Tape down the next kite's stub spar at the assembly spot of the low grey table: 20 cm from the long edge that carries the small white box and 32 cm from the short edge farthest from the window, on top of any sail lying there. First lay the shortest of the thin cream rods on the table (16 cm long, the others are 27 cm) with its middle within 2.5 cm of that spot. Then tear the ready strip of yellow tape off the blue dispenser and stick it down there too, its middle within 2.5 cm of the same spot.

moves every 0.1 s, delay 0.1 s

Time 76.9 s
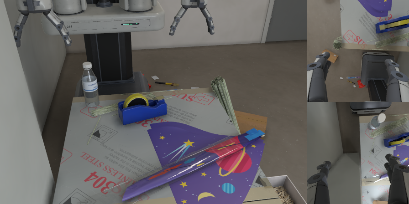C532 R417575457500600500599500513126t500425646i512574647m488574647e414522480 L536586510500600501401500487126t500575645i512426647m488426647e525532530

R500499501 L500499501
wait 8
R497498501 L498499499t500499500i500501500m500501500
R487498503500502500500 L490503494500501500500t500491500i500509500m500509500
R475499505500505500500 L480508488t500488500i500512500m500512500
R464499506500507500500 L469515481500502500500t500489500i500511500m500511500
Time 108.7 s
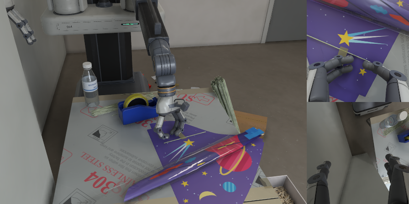C532 R389575462501600500600499494126t500425646i512574647m488574647e390522486 L515652437510595471427487433019t500519630i512483631m488482632e504590480

L509498500499491499500
L509498499498490499500
L510498500498490499500
L509498500498490499500
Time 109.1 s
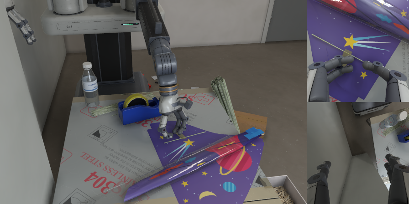C532 R389575462501600500600499494126t500425646i512574647m488574647e390522486 L518652437514594471434487426018t500518630i512483631m488483631e505590479

L510498500498490499500
L510498500498490499500
L510498500498491499500
L509499500499491499500
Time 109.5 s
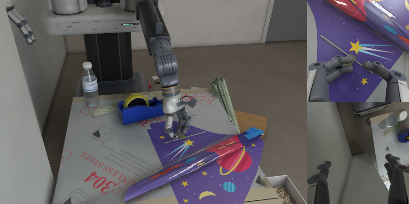C532 R389575462501600500600499494126t500425646i512574647m488574647e390522486 L522651437520593471445486418018t500518630i512483631m488483631e506590479

L507502500499493499500
L505506500499495499500
L503507500
L501506501500499500500
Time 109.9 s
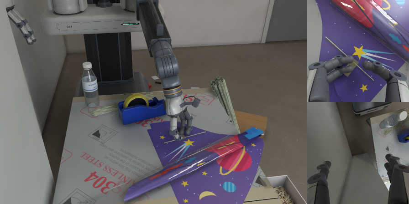C532 R389575462501600500600499494126t500425646i512574647m488574647e390522486 L526653436524593471454485413018t500518630i512483631m488483631e506592478

L500503501
L499503501
hold
hold
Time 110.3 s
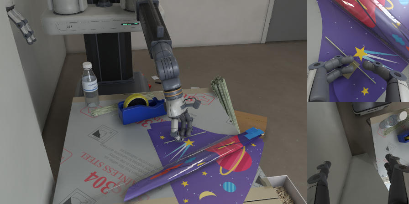C532 R389575462501600500600499494126t500425646i512574647m488574647e390522486 L526654436524593472454485412018t500519630i512483631m488484629e507593478

Lm500498502
Lm500498503
hold
Lm500497503
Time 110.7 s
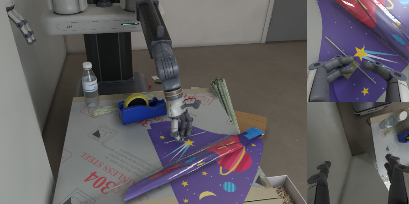C532 R389575462501600500600499494126t500425646i512574647m488574647e390522486 L526654437524593472454485412018t500519630i512483631m488484629e507593478

hold
Lm500497504
L499500500
L499498500m500496504
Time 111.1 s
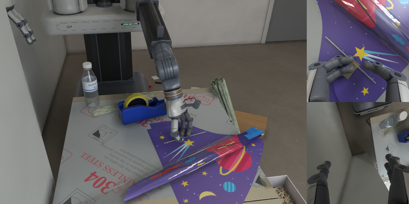C532 R389575462501600500600499494126t500425646i512574647m488574647e390522486 L526654436524593472454485412018t500519630i512483631m488484629e507593478

L499495500
L499492501
L498485502
L496480504m500501499
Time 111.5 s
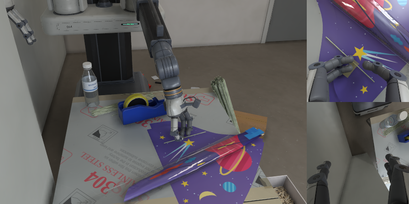C532 R389575462501600500600499494126t500425646i512574647m488574647e390522486 L526652436524593472454485412019t500519630i512483631m488481633e506591478

L494479505m500502498
L494483506m500502498
L496490504
Lm500501499
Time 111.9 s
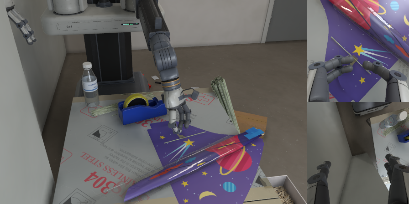C532 R389575462501600500600499494126t500425646i512574647m488574647e390522486 L524646438524593471454485412019t500519630i512483631m488482632e505585480

hold
hold
hold
L502509497
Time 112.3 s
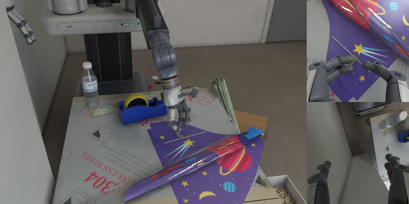C532 R389575462501600500600499494126t500425646i512574647m488574647e390522486 L523645438524593471454485412018t500519630i512483631m488483631e504585480

L503518494
L503522494
L501518497
L501512499
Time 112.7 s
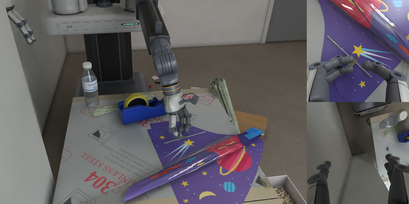C532 R389575462501600500600499494126t500425646i512574647m488574647e390522486 L524651436524593472454485412018t500519630i512483631m488483631e505590478

L500508501
L500504501
hold
Lm500498503
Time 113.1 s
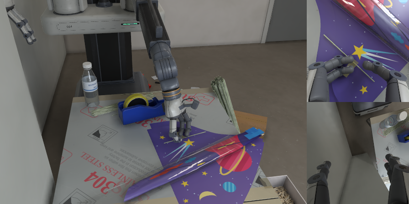C532 R389575462501600500600499494126t500425646i512574647m488574647e390522486 L525654436524593471454485412018t500519630i512483631m488484628e506593478

hold
Lm500498504
Lm500497504
hold
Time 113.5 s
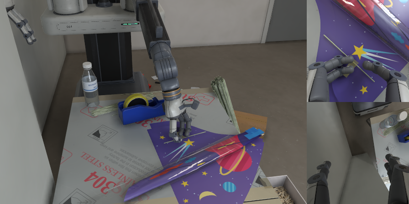C532 R389575462501600500600499494126t500425646i512574647m488574647e390522486 L525654436524593472454485412018t500519630i512483631m488484629e506593478

Lm500497505
Lm500496505
hold
hold
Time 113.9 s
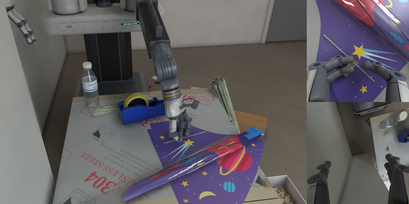C532 R389575462501600500600499494126t500425646i512574647m488574647e390522486 L525654436524593472454485412018t500519630i512483631m488484630e506593478

L499501500
L499498500m500495505
L499495500
L500492501m500496503
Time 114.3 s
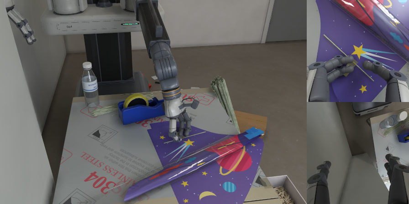C532 R389575462501600500600499494126t500425646i512574647m488574647e390522486 L524653436524593472454485412018t500519630i512483631m488483631e505592478

L500485502
L498478503m500501498
L492473509m500503497
L486473514m500503497
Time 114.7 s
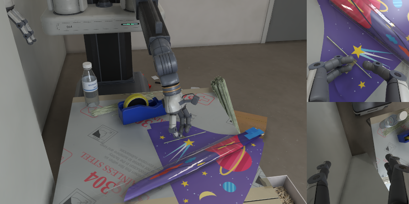C532 R389575462501600500600499494126t500425646i512574647m488574647e390522486 L524648436524593471454485412020t500519630i512483631m488480634e505588478

L486478515
L491484511
L496492506
L498496502
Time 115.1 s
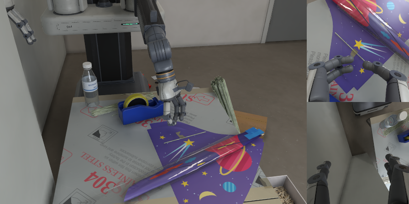C532 R389575462501600500600499494126t500425646i512574647m488574647e390522486 L520640441524593471454485412018t500519630i512483631m488483631e501581484

hold
hold
hold
L506487503502499502500t500508500i500491500m500492500
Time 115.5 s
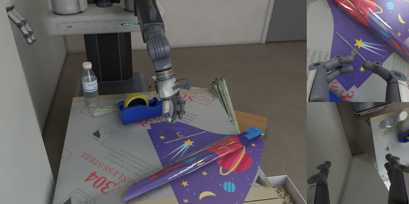C532 R389575462501600500600499494126t500425646i512574647m488574647e390522486 L519640442524593471454485412018t500519630i512483631m488483631e501580484

L513475506504499504500t500516501i500483502m500483502
L521463510507499506500t500516504i500483504m500483504
L524460511508499507500
L521463509507498507500m500495502
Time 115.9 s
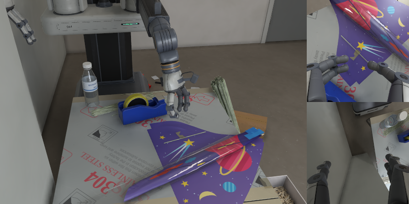C532 R389575462501600500600499494126t500425646i512574647m488574647e390522486 L523632444520595477456487411045t500532632i512470633m488469633e506572483

L515473507505499505500i500498501
L508485504
L503494502
hold
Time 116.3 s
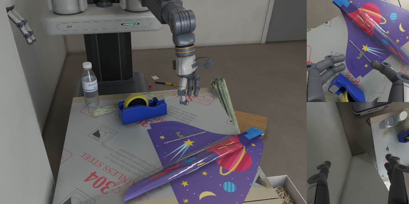C532 R389575462501600500600499494126t500425646i512574647m488574647e390522486 L530621447514598484458491410054t500536634i512465635m488465635e515562481

hold
hold
hold
hold
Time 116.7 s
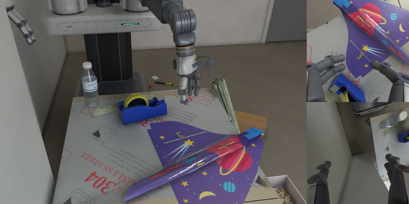C532 R389575462501600500600499494126t500425646i512574647m488574647e390522486 L530621447514598484458491410054t500536634i512465635m488465635e515562481

hold
hold
hold
hold
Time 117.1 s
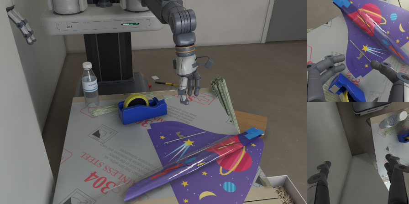C532 R389575462501600500600499494126t500425646i512574647m488574647e390522486 L530621447514598484458491410054t500536634i512465635m488465635e515562481

hold
hold
hold
hold
